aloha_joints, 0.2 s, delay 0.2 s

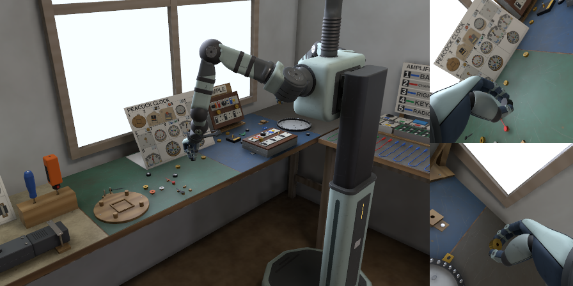R joints 101 33 2 53 -6 -11 -19, 637 -470 108, 1 1 -100, 98 -20 0, 15, tips 12 24 104, 21 53 106, 6 51 104, -9 36 47. L joints 124 33 -33 113 -42 16 -57, 413 398 108, -1 0 -100, -98 19 1, 11, tips 13 -27 104, 20 -50 105, 5 -51 105, -8 -36 47. Torso joints 815. Base. Camera -725 1292 800, 68 -61 -40, -67 -74 -2
[2.168, 0.572, -0.579, 1.978, -0.731, 0.277, -0.998, 0.13, 0.013, -0.027, 0.104, 0.020, -0.050, 0.105, 0.005, -0.051, 0.105, -0.008, -0.036, 0.047, 1.763, 0.568, 0.033, 0.931, -0.111, -0.194, -0.340, 0.19, 0.012, 0.024, 0.104, 0.021, 0.053, 0.106, 0.006, 0.051, 0.104, -0.009, 0.036, 0.047, 0.815, 0.000, 0.000, 0.000]

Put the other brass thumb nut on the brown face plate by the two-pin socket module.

[2.173, 0.574, -0.584, 1.985, -0.735, 0.280, -1.006, 0.00, 0.014, -0.040, 0.100, 0.019, -0.043, 0.103, 0.005, -0.046, 0.103, -0.008, -0.036, 0.047, 1.772, 0.571, 0.029, 0.944, -0.111, -0.188, -0.343, 0.01, 0.014, 0.038, 0.100, 0.019, 0.044, 0.103, 0.005, 0.048, 0.103, -0.009, 0.036, 0.047, 0.815, 0.001, 0.000, 0.000]
